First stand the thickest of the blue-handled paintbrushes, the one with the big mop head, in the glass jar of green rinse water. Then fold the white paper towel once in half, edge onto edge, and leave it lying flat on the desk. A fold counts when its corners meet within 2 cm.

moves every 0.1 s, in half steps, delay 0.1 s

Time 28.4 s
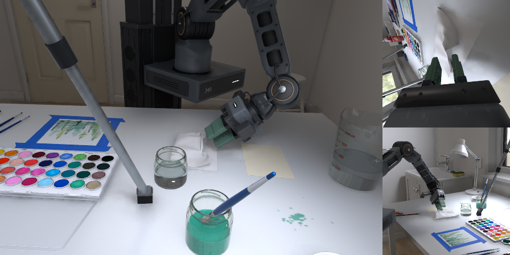C526 R517579402423564503561573532026e534485454

hold
R496502501493506500512
R492506503484512499500
R491508504478518501500
R488508504474522502500
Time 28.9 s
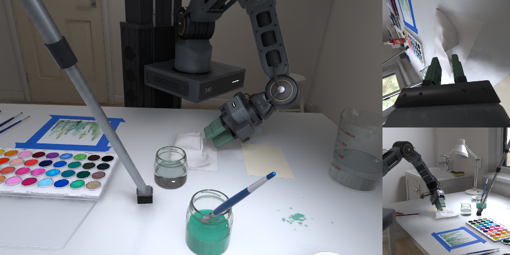C526 R516579403423564503563575522026e533485453

R488508504476520501500
R490506503480516500500
R488506504487512499500
R482506503493506500500
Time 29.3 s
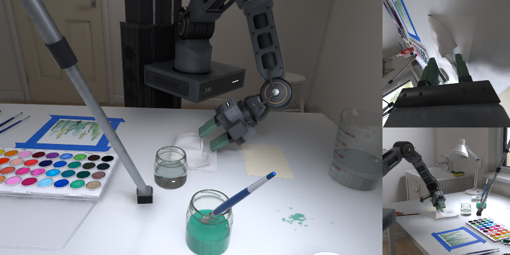C526 R513581403423564503564577500038e532485453

R478504501496502501500
R477502502
R478502504497502500500
R482502506494506499500
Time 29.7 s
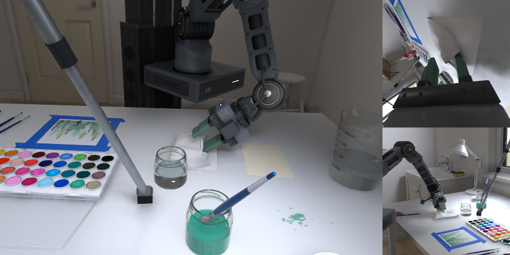C526 R509582404423564503563577497038e530484452

R489500505486512501500
R495496506478518501500
R497494510476522501500
R495494511473524500500
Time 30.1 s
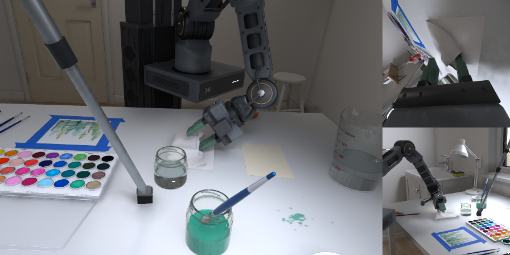C526 R507582406423564503562576481038e529483453

R497494510474522502500
R499496508478518501500
R499496506484512499500
R498498504490508500500
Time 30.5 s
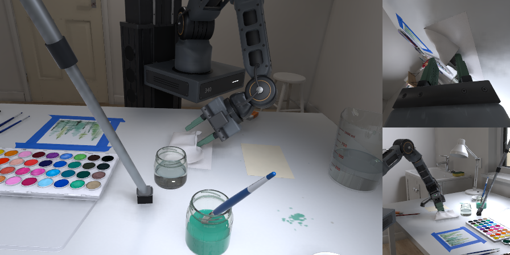C526 R506581407423564503557572460038e529482454

R498498501496504501500
R500500500498502501500
hold
hold
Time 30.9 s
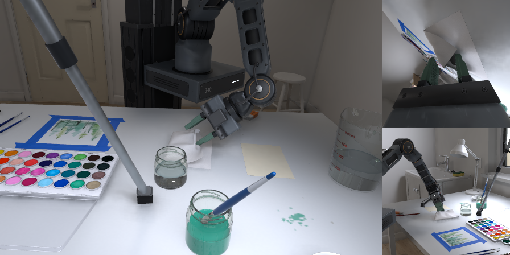C526 R506580408423564503555570454038e528481454

hold
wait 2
R500502497507494500495
R500504497514488499500
R501506494519482499500
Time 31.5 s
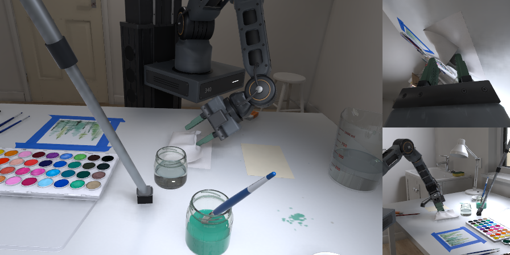C526 R506581408423564503557572460038e528482454

R501506492524480499500
R501506492527478500500
R501508492527478500495
R499506491529480499500
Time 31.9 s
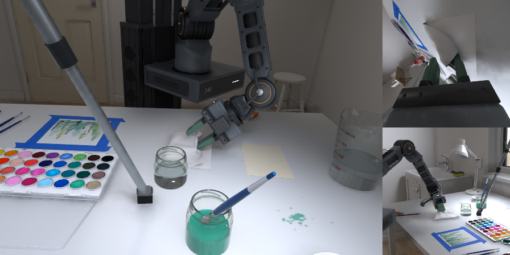C526 R506582406423563503562577485028e529483453

R497504492529482499496
R495504494526484498500
R498504494522488499500
R499502496516492498500
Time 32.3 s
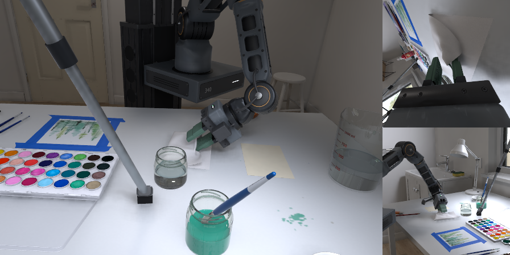C526 R505583404423564506564577506024e528485451

R498500497512494499500
hold
hold
hold
R503500500500500500495
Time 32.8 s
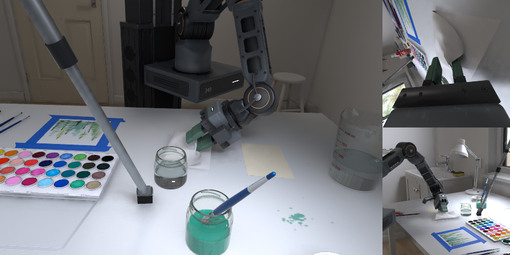C526 R505583404423564508564576513024e528486451

R506500501
hold
R502500499
hold
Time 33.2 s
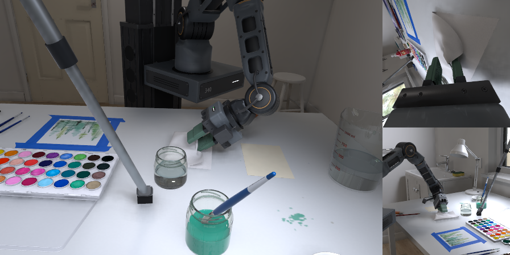C526 R506583404423564508564576513024e528486451

hold
hold
R500500500500500500495
hold
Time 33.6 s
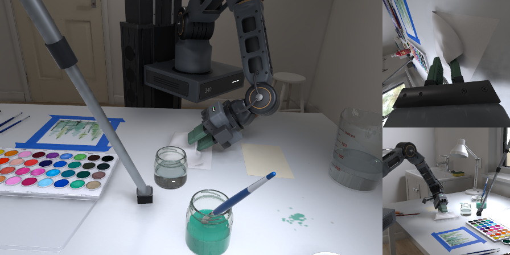C526 R506583404423564508564576513015e528486451

R500500500500500500495
hold
R500500500500500500497
hold
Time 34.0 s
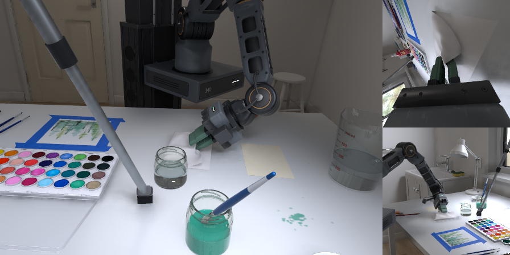C526 R506583404423564508564576513006e528486451

R500500500500500500497
hold
hold
hold
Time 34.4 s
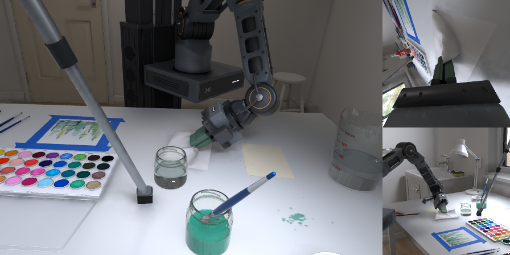C526 R506583404423564508564576513002e528486451

hold
R500500500500500500505
R498496501496502498500
R496488501490508493500
R491480501483514487500
R488474501480518483500
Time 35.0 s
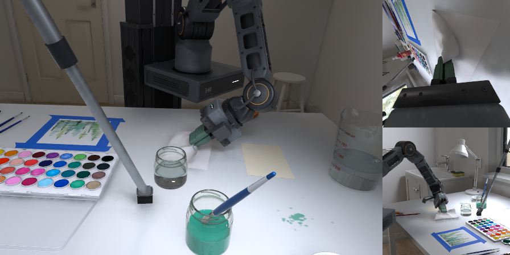C526 R505581404427568508568573504002e526483452

R481470501482516476500
R471466501489510468500
R464468502494504462500
R461474504496500461500
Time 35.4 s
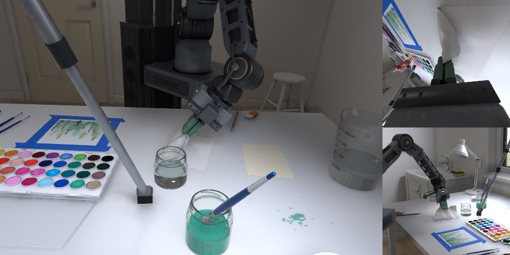C526 R500575404442581506581559492002e520474457

R456480505497500462500
R454488504497500462500
R452498503497500462500
R451508504497500462500
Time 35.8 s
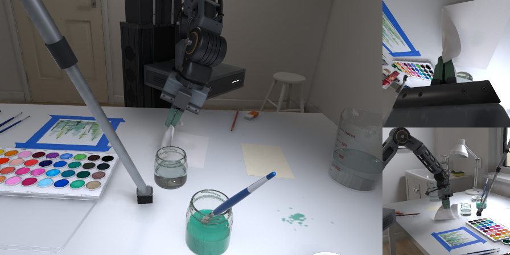C526 R491572406468595504594533491002e508466463

R452516503496500461500
R454522501494500462500
R458528504497500462500
R462534506498498464500
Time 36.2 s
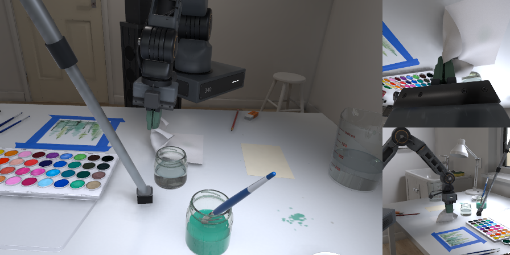C526 R480576406496600500599504489002e497465465

R468536504496498468500
R477534502497500472500
R484530502499500478500
R488528501499500486500
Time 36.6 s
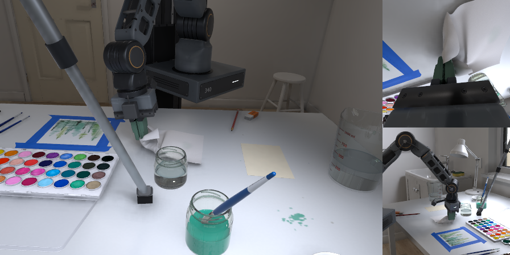C526 R474584407521598498597479490002e485473461

R494522502499500491500
hold
hold
hold
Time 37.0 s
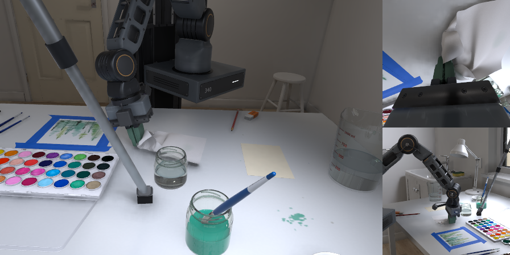C526 R473587407525597498596475490002e483475460

hold
hold
hold
R500500500500500500514
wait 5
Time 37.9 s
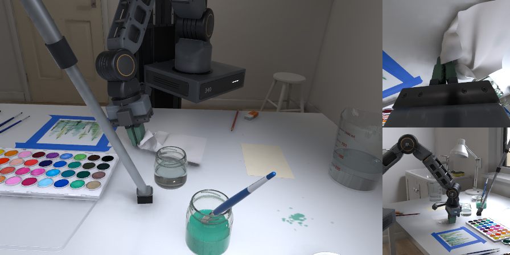C526 R473587407524597498596475490010e483475460

R499496498
R496480498501500504500
R493462498501500512500
R498450501503500520500
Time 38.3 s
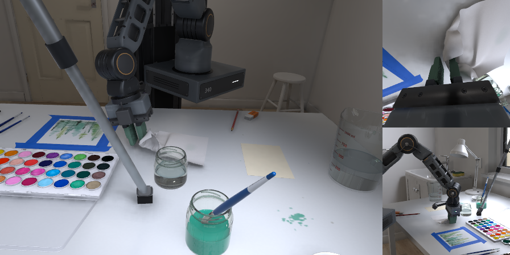C526 R473585407523597498597477490016e483474460

R504444505502500526500
R508446507502500526500
R509450506502500526500
R508462504503500520500
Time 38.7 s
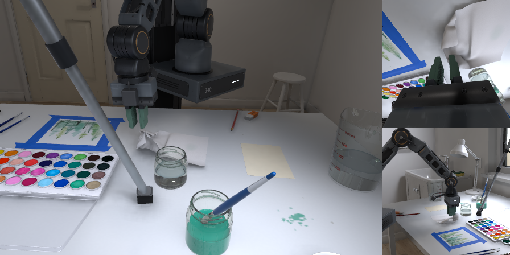C526 R473572408504600499599496490016e492464468

R505474504502500513500
R501488502
hold
R500500500500500500500
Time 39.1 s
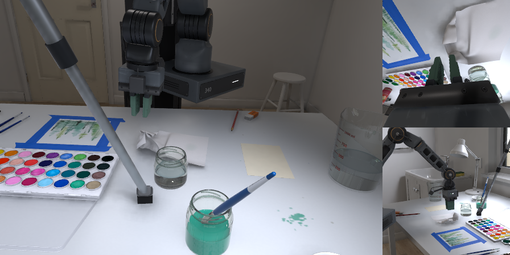C526 R474567409495600501599505490016e494462470

R500500500
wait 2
R507506500500510500496
R513512498500522500500
R519520496500534500500
R522524496500544500500
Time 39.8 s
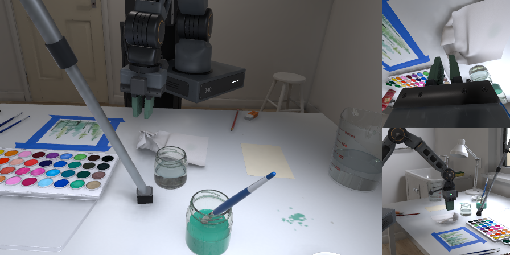C526 R476569408495600501598505479014e495463468

R528528497500550500500
R528528497500550500500
R525526497500546500500
R523524498499542498500
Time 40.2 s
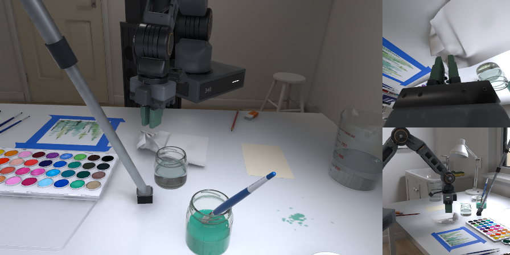C526 R481574408495600503586505449012e496465465

R518530497499532498500
R513538498500522500500
R507540500500512500500
R503538500
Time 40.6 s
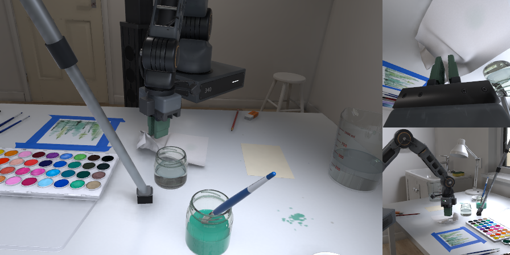C526 R485582407496600504569505428012e497470460

R500534500
R498526501500498500512
R495514504499500498500
R491508509498500497524
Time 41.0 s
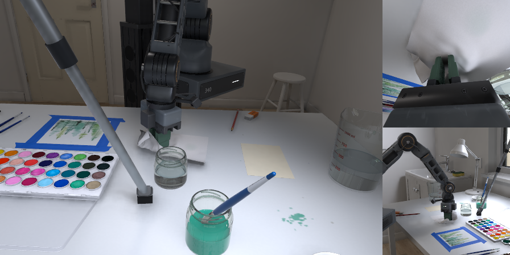C526 R485588407497600503569505428012e497473457

R489508513
R490508510500500500528
R491508509500500500500
R490508510500500500521
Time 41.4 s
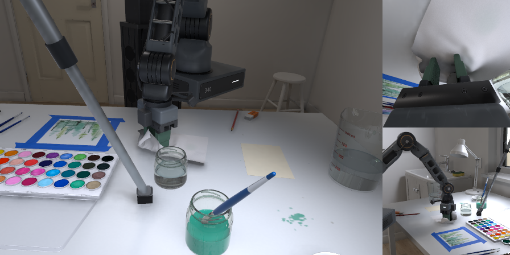C526 R483588409498600502569502428038e495472458

R491508511
R493508510500500500515
R491506511
R488506511503500500515
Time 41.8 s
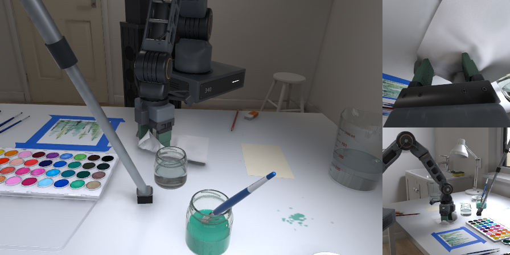C526 R481588411499600500569501428067e494471460

R489506513
R491506511501500502515
R491506511
R490506510
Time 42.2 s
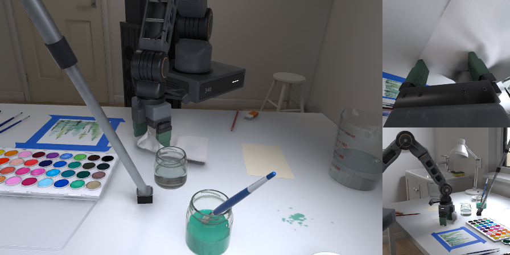C526 R479588413500600500569500428094e492470461

R493506508
R496502505
R498480504
R500452503
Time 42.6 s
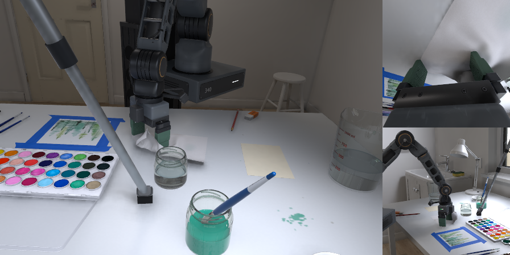C526 R478588414500600501569501428094e492469462

R500432500
R500430500
R500442500
R500460500
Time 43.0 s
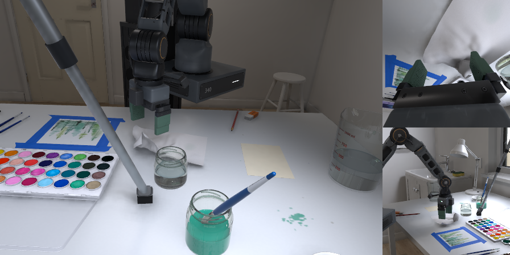C526 R478574414499600501569501428094e494462470

R500480500
hold
hold
hold
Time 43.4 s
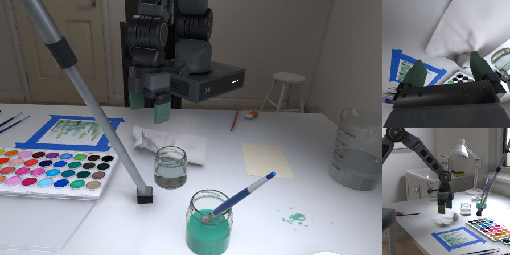C526 R478570414499600501569502428094e495461471

R502504499500490500460
R505506496500478500460
R508506494500464500460
R509508491498456501500
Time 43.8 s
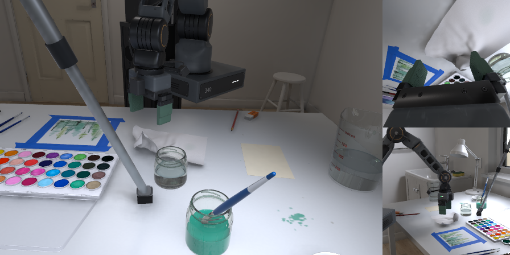C526 R479571414499600501580502440085e495461470

R510508490500450503460
R511510492501448502460
R511510492501448502460
R511510492498450501460
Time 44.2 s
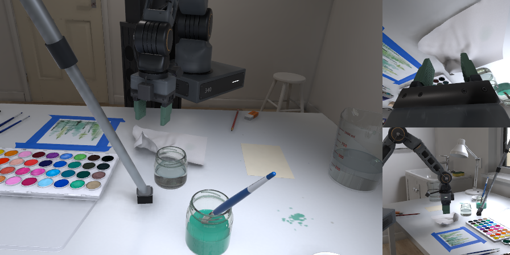C526 R481573412498600501595503469054e496462469

R511510492498450501462
R511510492501448502500
R510510490501448502500
R511510492500448503500
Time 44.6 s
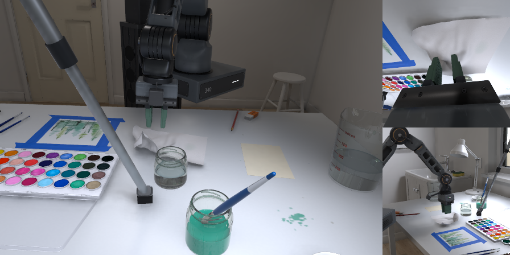C526 R483575410497600500600503508019e497463467

R511508492498448501500
R511508492500450500500
R510508490501454502500
R510510493500458503500
